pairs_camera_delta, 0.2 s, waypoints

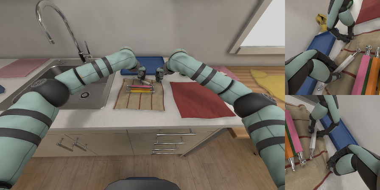R 100 -85 579, 0 68 73, -38 -68 63, 0, tips 13 39 103, 18 46 105, 3 43 104. L -6 -93 586, 0 68 73, -54 61 -58, 9, tips 13 -28 105, 18 -50 106, 3 -50 106. Base. Head 0 35. Camera 1294, 0 -68 -73

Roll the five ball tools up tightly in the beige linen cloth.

R: position x=+0 y=+0 z=+0 thumb thumb_x=+3 thumb_y=+25 thumb_z=-14 index index_x=-1 index_y=-18 index_z=-9 middle middle_x=+1 middle_y=-7 middle_z=-4 | L: position x=-1 y=-6 z=-7 grip=-9 thumb thumb_x=+1 thumb_y=-9 thumb_z=-2 index index_x=+0 index_y=+5 index_z=-2 middle middle_x=+0 middle_y=+3 middle_z=-1 | base forward=+0 left=+0 turn_left=+0.0
